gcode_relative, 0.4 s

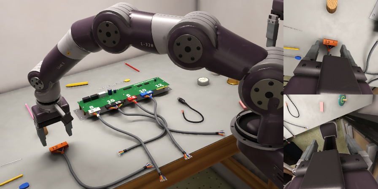R 336 -97 273, 0 0 -100, 0 -100 0, 94. L 468 601 54, 20 4 -98, 25 -97 1, 70. Base. Camera -337 560 585, 84 -25 -48, -32 -94 -7

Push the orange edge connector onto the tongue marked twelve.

T2 G91 G1 X-1.6 Y-1.0 Z-30.2
